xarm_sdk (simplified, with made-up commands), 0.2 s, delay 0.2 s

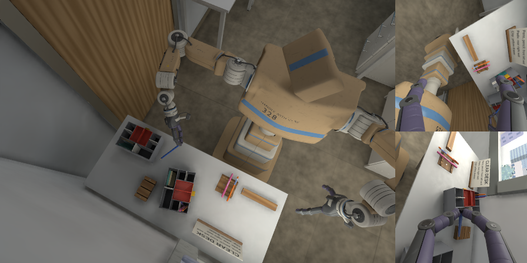R 373 -379 241, 54 55 -64, 71 12 70, 1, tips 0 -9 145, 0 8 146. L 370 211 384, -9 -27 -96, 90 -43 3, 126, tips 0 75 146, 0 -74 147. Base. Camera 592 -175 1316, -27 -14 -95, -45 89 0
right.set_servo_cartesian([373.0, -379.3, 241.3, 132.5, -18.9, 119.1])
right.set_gripper_position(3)
right.move_thumb(0.0, -8.8, 144.6)
right.move_index(0.0, 8.3, 145.6)
left.set_servo_cartesian([370.0, 210.9, 383.6, 178.1, 16.4, 64.0])
left.set_gripper_position(850)
left.move_thumb(0.0, 74.6, 146.0)
left.move_index(0.0, -74.0, 146.6)
base.move(0.0, 0.0, 0.0)

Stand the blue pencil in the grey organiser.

right.set_servo_cartesian([378.7, -473.8, 282.6, 143.4, -46.6, 92.6])
right.set_gripper_position(0)
right.move_thumb(0.0, 9.8, 134.9)
right.move_index(0.0, -20.3, 128.4)
left.set_servo_cartesian([369.9, 211.1, 383.7, 178.1, 16.4, 64.0])
base.move(-0.1, 0.1, 0.0)
